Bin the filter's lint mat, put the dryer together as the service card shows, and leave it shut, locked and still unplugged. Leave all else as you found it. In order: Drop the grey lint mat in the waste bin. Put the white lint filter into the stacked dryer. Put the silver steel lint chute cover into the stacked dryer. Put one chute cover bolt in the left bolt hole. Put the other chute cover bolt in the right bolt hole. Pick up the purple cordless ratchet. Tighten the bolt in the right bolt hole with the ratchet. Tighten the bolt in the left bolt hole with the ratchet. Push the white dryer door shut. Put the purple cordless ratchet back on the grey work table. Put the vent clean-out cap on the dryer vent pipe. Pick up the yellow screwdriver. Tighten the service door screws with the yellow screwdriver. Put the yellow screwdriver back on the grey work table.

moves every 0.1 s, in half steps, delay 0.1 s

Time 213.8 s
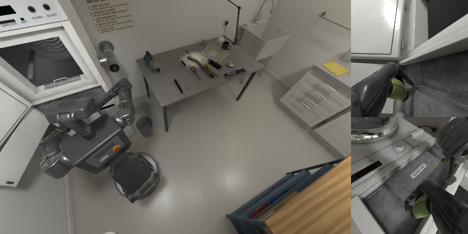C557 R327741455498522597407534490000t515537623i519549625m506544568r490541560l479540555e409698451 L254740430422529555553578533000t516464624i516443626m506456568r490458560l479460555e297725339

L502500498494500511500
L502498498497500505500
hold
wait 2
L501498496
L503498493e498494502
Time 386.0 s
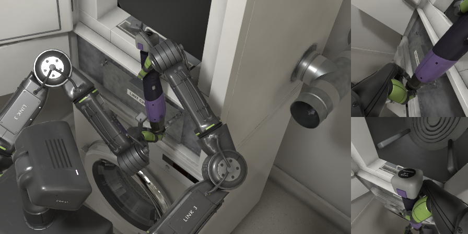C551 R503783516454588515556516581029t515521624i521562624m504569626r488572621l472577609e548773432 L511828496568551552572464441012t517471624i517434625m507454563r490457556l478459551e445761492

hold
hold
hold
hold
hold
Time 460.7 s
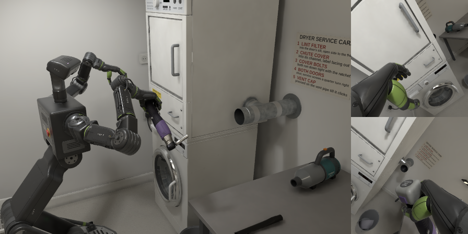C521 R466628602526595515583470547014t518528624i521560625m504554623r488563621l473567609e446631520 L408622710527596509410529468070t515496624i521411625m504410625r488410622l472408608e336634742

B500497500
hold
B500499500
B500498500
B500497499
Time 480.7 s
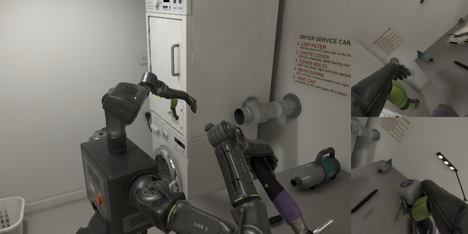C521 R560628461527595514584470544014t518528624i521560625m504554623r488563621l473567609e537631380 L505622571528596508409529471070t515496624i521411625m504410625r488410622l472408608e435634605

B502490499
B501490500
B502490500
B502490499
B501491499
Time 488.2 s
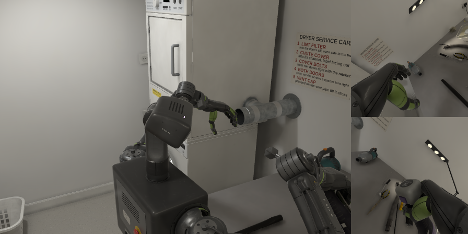C521 R594628418527595513585470542014t518528624i521560625m504554623r488563621l473567609e569631338 L543622530528596507408529474070t515496624i521411625m504410625r488410622l472408608e473634566

B501492499
B502491499
B502490499
B502490499
B501490499
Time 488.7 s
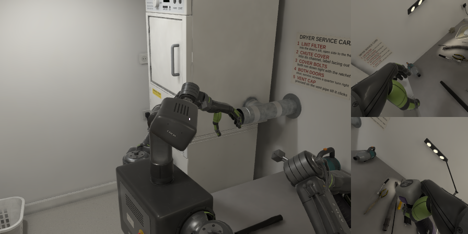C521 R598628414527595513586470542014t518528624i521560625m504554623r488563621l473567609e572631334 L547622526528596507408529474070t515496624i521411625m504410625r488410622l472408608e477634562

B501490500
B502490500
B502491499
B501492499
B501493499
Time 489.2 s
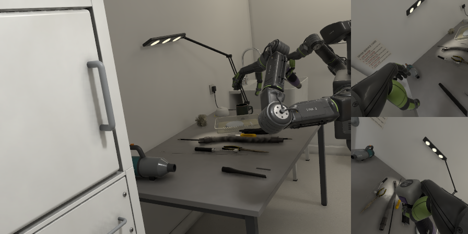C513 R635572724474595516419470550014t518528624i521560625m504554623r488563621l473567609e716575746 L568566622479596520571529436070t515496624i521411625m504410625r488410622l472408608e575578543

B501494500
B501496500
B501497500
hold
hold
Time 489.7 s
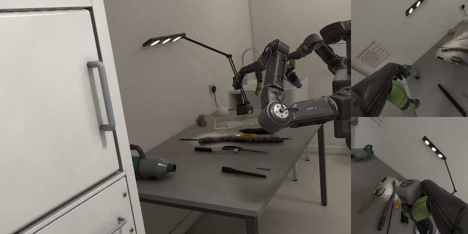C513 R636572726474595516419470550014t518528624i521560625m504554623r488563621l473567609e717575748 L569566624479596520571529436070t515496624i521411625m504410625r488410622l472408608e575578545

B500498500
B500496500
B501495499
B501494499
B501493499
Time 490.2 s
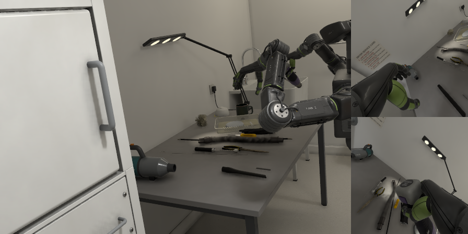C513 R637572728474595516419470550014t518528624i521560625m504554623r488563621l473567609e718575750 L570566626479596520571529436070t515496624i521411625m504410625r488410622l472408608e576578548

B501492500
B502491500
B502490499
B502490499
B502490499
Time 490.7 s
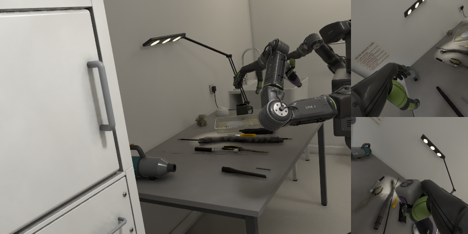C513 R639572733474595516419470550014t518528624i521560625m504554623r488563621l473567609e720575754 L571566631479596520571529436070t515496624i521411625m504410625r488410622l472408608e577578553

B502490499
B501490499
B501491500
B501492500
B501494500
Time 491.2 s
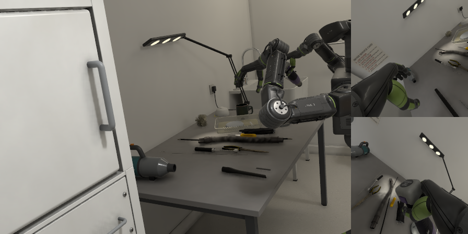C513 R641572738474595516419470550014t518528624i521560625m504554623r488563621l473567609e722575759 L573566636479596520571529435070t515496624i521411625m504410625r488410622l472408608e579578558

B501495499
B501496499
hold
hold
B500499500
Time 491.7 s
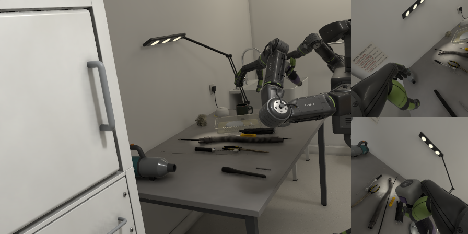C513 R641572740474595516419470551014t518528624i521560625m504554623r488563621l473567609e722575761 L573566638479596520571529435070t515496624i521411625m504410625r488410622l472408608e579578559

B501497500
B501496500
B501495500
B501493500
B501492499
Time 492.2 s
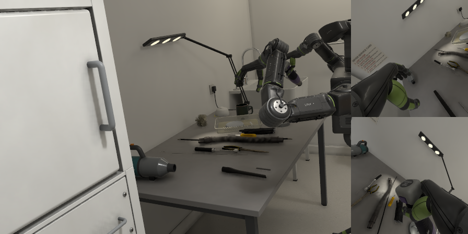C513 R642572742475595516419470551014t518528624i521560625m504554623r488563621l473567609e723575763 L574567640479596520571529435070t515496624i521411625m504410625r488410622l472408608e580578562

B501491499
B502490499
B502490499
B502490499
B502490500
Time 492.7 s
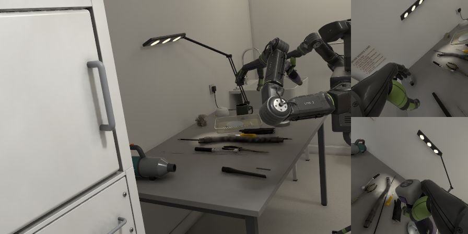C513 R644572748475595516419470551014t518528624i521560625m504554623r488563621l473567609e725575768 L575566646479596520570529435070t515496624i521411625m504410625r488410622l472408608e581578567

B502490500
B501491499
B501492499
B501493499
B501494500
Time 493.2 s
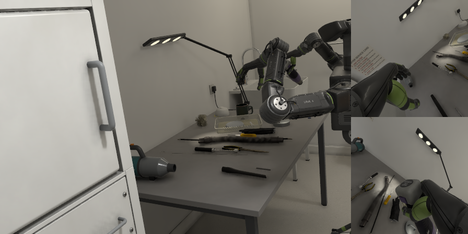C513 R646572752475595516420470551014t518528624i521560625m504554623r488563621l473567609e727575772 L577566650479596520570529435070t515496624i521411625m504410625r488410622l472408608e582578572

B501496500
B501497500
hold
hold
B500498500
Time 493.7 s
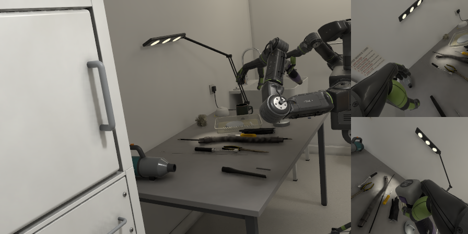C513 R646572754475595516420470551014t518528624i521560625m504554623r488563621l473567609e727575774 L577567652479596520570529435070t515496624i521411625m504410625r488410622l472408608e583578573

B500496500
B501495499
B501494499
B501493500
B501492500
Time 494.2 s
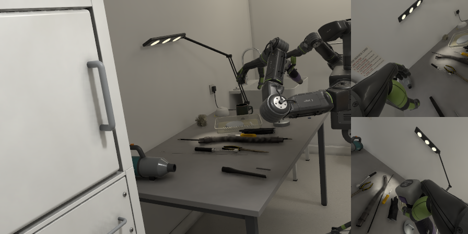C513 R647572756475595516420470551014t518528624i521560625m504554623r488563621l473567609e728575776 L578567655479596520570529435070t515496624i521411625m504410625r488410622l472408608e584578576

B502491499
B502490499
B502490499
B502490499
B502490499
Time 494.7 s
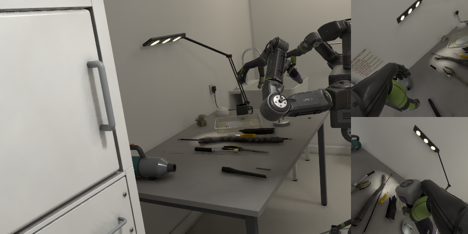C513 R649572762475595516420470552014t518528624i521560625m504554623r488563621l473567609e730575781 L580566660479596520570529435070t515496624i521411625m504410625r488410622l472408608e585578582

B501490500
B501491500
B501492499
B501494499
B501495500
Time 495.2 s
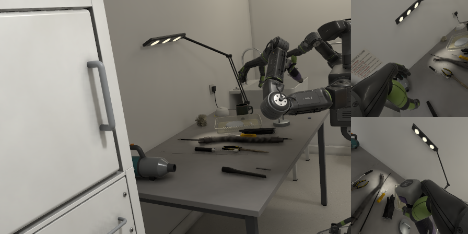C513 R651572766475595516420470552014t518528624i521560625m504554623r488563621l473567609e732575786 L582566665479596520570529434070t515496624i521411625m504410625r488410622l472408608e586578586

B501496500
hold
hold
hold
B500499500
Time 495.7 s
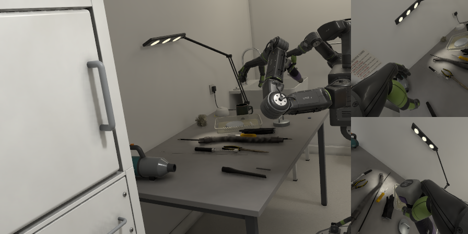C513 R651572767475595516420470552014t518528624i521560625m504554623r488563621l473567609e733575787 L582566666479596520570529434070t515496624i521411625m504410625r488410622l472408608e587578587

B500498500
hold
B501498500
B501497500
B501496500
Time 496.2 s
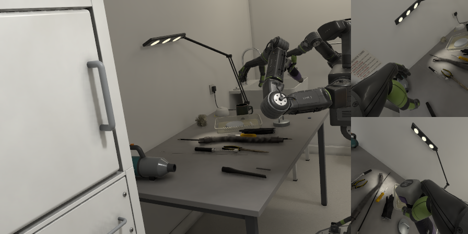C513 R651572768475595517420470552014t518528624i521560625m504554623r488563621l473567609e733575788 L582566667479596520570529434070t515496624i521411625m504410625r488410622l472408608e587578589

B501495499
B501495499
B500495500
B501495500
B501494499
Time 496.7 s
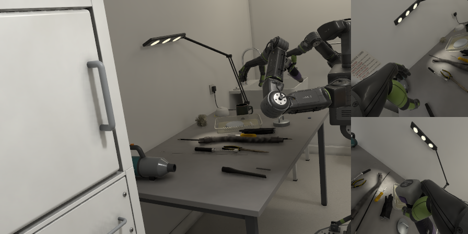C513 R653572771475595516420470552014t518528624i521560625m504554623r488563621l473567609e734575790 L583566670479596520570529434070t515496624i521411625m504410625r488410622l472408608e588578591

B501493499
B501493500
B502492500
B502492499
B501492499
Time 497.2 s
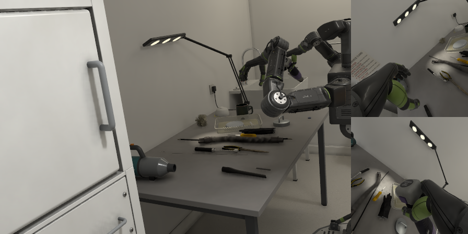C513 R654572775475595517420470552014t518528624i521560625m504554623r488563621l473567609e736575794 L584566674479596520570529434070t515496624i521411625m504410625r488410622l472408608e589578595

B501491499
B502490500
B502490500
B501490499
B502489499
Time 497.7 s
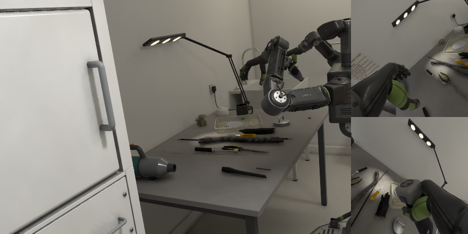C513 R656572780475595517420470552014t518528624i521560625m504554623r488563621l473567609e738575799 L586567679480596520569529434070t515496624i521411625m504410625r488410622l472408608e590578601

B502489499
B502488499
B502488499
B502488499
B502487499
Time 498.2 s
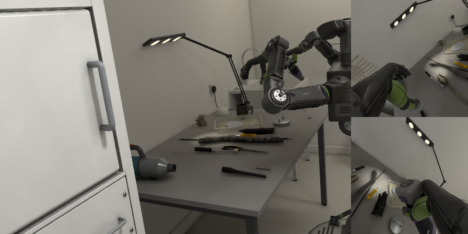C513 R659572786475595517420470553014t518528624i521560625m504554623r488563621l473567609e740575805 L588566686480596520569529434070t515496624i521411625m504410625r488410622l472408608e592578607

B502487499
B502487499
B503486499
B503485499
B502485499
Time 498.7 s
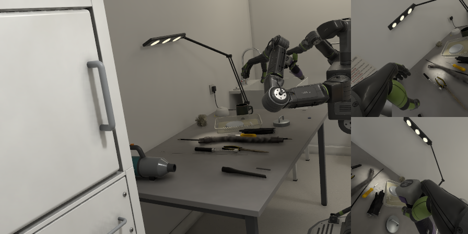C513 R661572793475595517421470553014t518528624i521560625m504554623r488563621l473567609e743575812 L591566693480596520569529433070t515496624i521411625m504410625r488410622l472408608e594578615

B502486499
B503485499
B503485499
B503484499
B503484499
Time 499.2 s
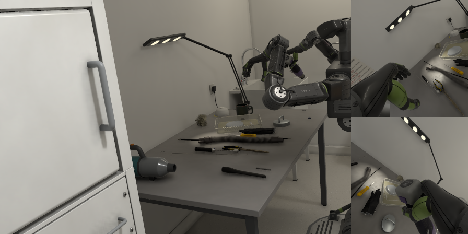C513 R664572801475595517421470553014t518528624i521560625m504554623r488563621l473567609e746575820 L593566701480596520569529433070t515496624i521411625m504410625r488410622l472408608e597578623

B503484499
B502484499
B502483498
B503483498
B503483499
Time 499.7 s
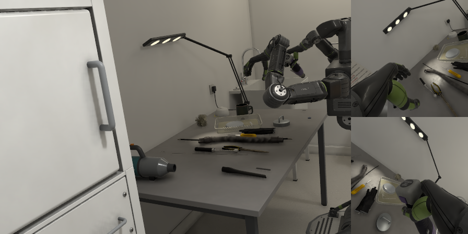C513 R669572810475595517421470554014t518528624i521560625m504554623r488563621l473567609e750575828 L597566711480596521568529433070t515496624i521411625m504410625r488410622l472408608e600578632

B503483499
B503483499
B503483499
B503483499
B503483498
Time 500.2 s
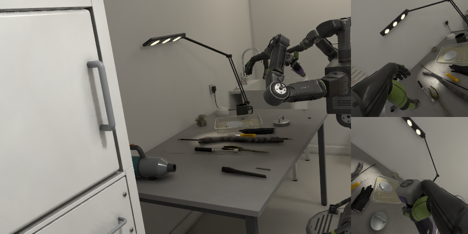C513 R672572819475595517421470554014t518528624i521560625m504554623r488563621l473567609e754575837 L600567720480596521568529433070t515496624i521411625m504410625r488410622l472408608e603578642

B503482498
B503482499
B503482499
B503483499
B503483499
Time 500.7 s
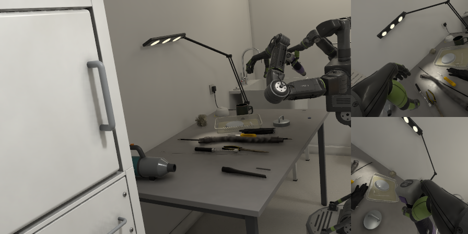C513 R676572829475595517422470554014t518528624i521560625m504554623r488563621l473567609e758575846 L603566730480596521568529432070t515496624i521411625m504410625r488410622l472408608e606578651

B503482499
B503482498
B503482498
B503482499
B503483499
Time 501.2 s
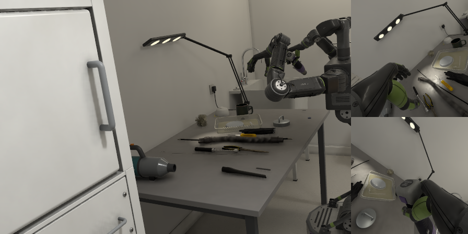C513 R680572838475595517422470555014t518528624i521560625m504554623r488563621l473567609e762575855 L607566740480596521567529432070t515496624i521411625m504410625r488410622l472408608e609578661

B503483499
B503483499
B503483499
B503483498
B503483498
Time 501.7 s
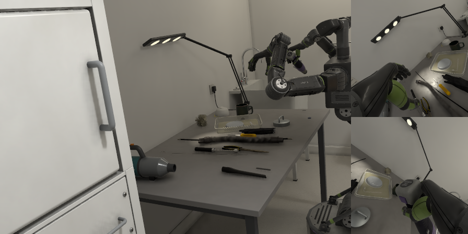C513 R684572847475595518422470555014t518528624i521560625m504554623r488563621l473567609e766575863 L610566749480596521567529432070t515496624i521411625m504410625r488410622l472408608e612578671

B503483499
B503483499
B503483499
B503484499
B502484499
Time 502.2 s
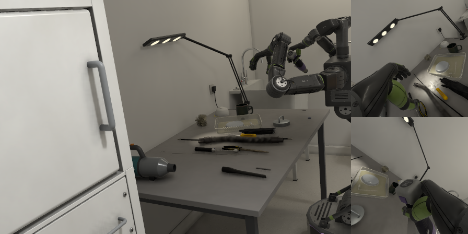C513 R687572856475595518422470555014t518528624i521560625m504554623r488563621l473567609e770575872 L614566758480596521567529431070t515496624i521411625m504410625r488410622l472408608e615578680

B502484499
B503485499
B503485499
B503485499
B502485499
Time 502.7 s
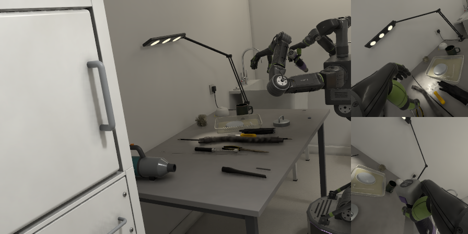C513 R691572864476595518423470556014t518528624i521560625m504554623r488563621l473567609e773575880 L617567767480596521566529431070t515496624i521411625m504410625r488410622l472408608e618578688

B502486499
B502486499
B503486499
B503487499
B502487499
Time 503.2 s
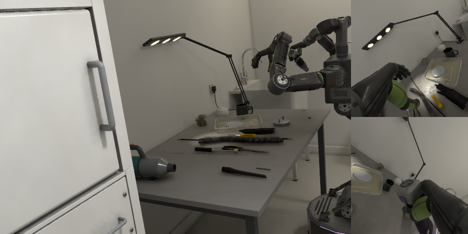C513 R694572872476595518423470556014t518528624i521560625m504554623r488563621l473567609e777575887 L620566774480596521566529431070t515496624i521411625m504410625r488410622l472408608e620578696

B502488499
B502488499
B502488499
B502488499
B502489499
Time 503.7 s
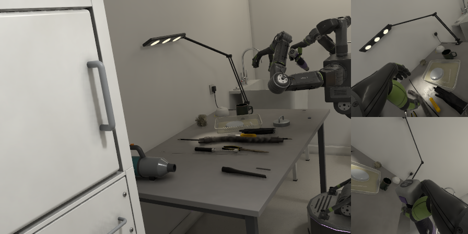C513 R697572878476595518423470556014t518528624i521560625m504554623r488563621l473567609e780575893 L622566781481596521566529430070t515496624i521411625m504410625r488410622l472408608e622578702

B502490499
B502490499
B501490499
B501491500
B501492500
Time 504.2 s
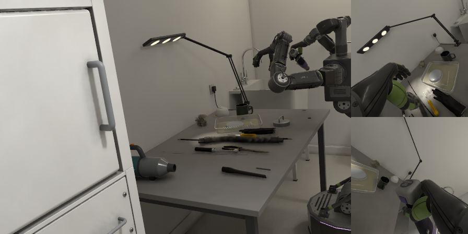C513 R700572883476595518423470556014t518528624i521560625m504554623r488563621l473567609e782575898 L624566786481596521566529430070t515496624i521411625m504410625r488410622l472408608e624578708

B502492499
B502492499
B501492499
B501493500
B501494500
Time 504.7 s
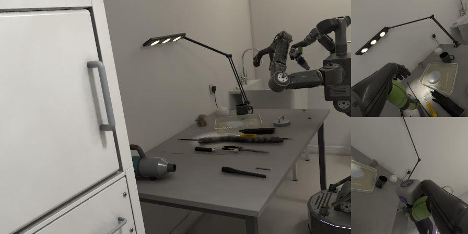C513 R701572887476595518423470557014t518528624i521560625m504554623r488563621l473567609e784575901 L626567791481596521566529430070t515496624i521411625m504410625r488410622l472408608e626578712

B501494500
B501495499
B501495499
B501496500
B501496500
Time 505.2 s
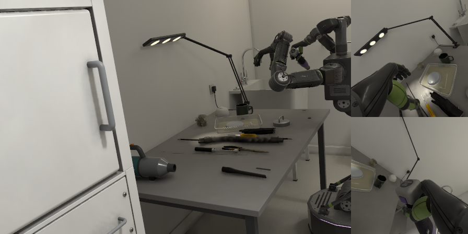C513 R702572890476595518423470557014t517528624i521560625m504554623r488563621l473567609e785575904 L627567793481596521565529430070t515496624i521411625m504410625r488410622l472408608e627578715

B500497500
B500497500
hold
B500498500
hold
